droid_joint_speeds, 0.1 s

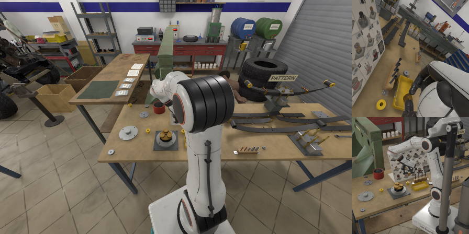R joints 4 12 108 -62 101 103, 480 -155 145, 0 -1 -100, -63 -78 1, 6, tips 24 47 155, 25 84 157, 9 64 89, -14 61 79, -31 59 72. Torso joints 508. Base. Camera 16 121 720, 66 -31 -69, -42 -91 0

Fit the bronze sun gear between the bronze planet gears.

[-0.47, 0.12, 0.05, 0.10, -0.18, 0.14, 1.00, 0.000, 0.000, 0.000, 0.000, 0.000, 0.000, 0.000, 0.000, 0.000, 0.000, 0.000, 0.000, 0.000, 0.000, 0.000, 0.000, 0.000, 0.000, 0.00]
